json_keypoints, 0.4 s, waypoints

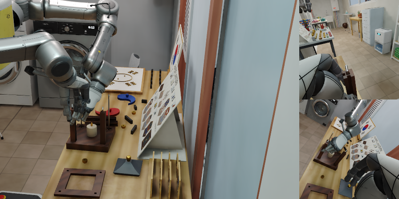R 482 -353 301, 1 0 -100, 27 96 1, 45, tips 14 20 134, 26 81 135, 7 81 135, -11 43 71. L 401 -68 118, -45 -5 -89, 0 100 -6, 4, tips 16 -37 133, 17 -66 135, 7 -49 67, -11 -47 60. Base. Camera 775 -1409 842, -5 91 -41, 100 8 4
{"right": {"points": [481.7, -353.4, 421.1, 473.6, -384.5, 301.0, 491.1, -321.4, 301.3], "thumb": [13.5, 19.7, 133.8], "index": [26.0, 81.2, 135.4], "middle": [7.3, 81.4, 135.2], "ring": [-10.7, 43.0, 71.2]}, "left": {"points": [455.5, -60.9, 224.3, 400.9, -55.6, 116.9, 401.0, -79.4, 118.4], "thumb": [16.4, -37.0, 133.2], "index": [16.8, -65.5, 135.4], "middle": [6.8, -48.7, 67.4], "ring": [-10.8, -46.8, 60.4]}, "base": [0.0, 0.0, 0.000]}

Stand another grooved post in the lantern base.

{"right": {"points": [481.6, -353.4, 421.2, 473.5, -384.7, 301.1, 491.0, -321.5, 301.3], "thumb": [13.4, 19.8, 133.8], "index": [26.0, 81.1, 135.4], "middle": [7.2, 81.2, 135.2], "ring": [-10.7, 43.0, 71.3]}, "left": {"points": [456.1, -61.3, 222.1, 401.9, -58.2, 114.6, 402.0, -78.2, 115.8], "thumb": [16.9, -41.3, 131.8], "index": [17.8, -60.4, 133.9], "middle": [6.8, -48.7, 67.3], "ring": [-10.8, -46.0, 60.4]}, "base": [-0.1, -0.1, 0.000]}
